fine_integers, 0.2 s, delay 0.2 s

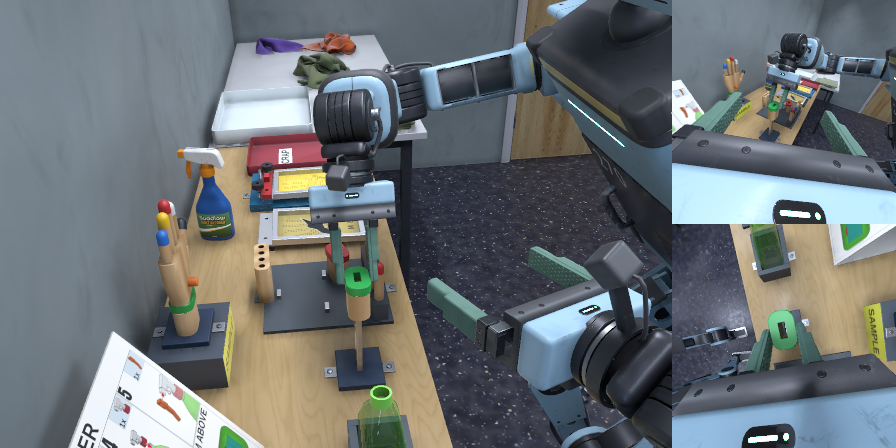R 523 92 165, -1 42 -91, 100 1 0, 33. L 414 308 305, 40 -91 -8, -91 -40 -6, 110. Base. Camera 574 744 636, -4 -86 -51, -100 7 -5
52259,9195,16535,-19698,-19905,-4286,3342,41369,30783,30501,15629,-10881,15001,11000,0,0,0

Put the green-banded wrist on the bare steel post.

52362,9218,13170,-19710,-19887,-4325,2861,41355,30776,30511,15626,-10882,15002,11000,-5,-4,0
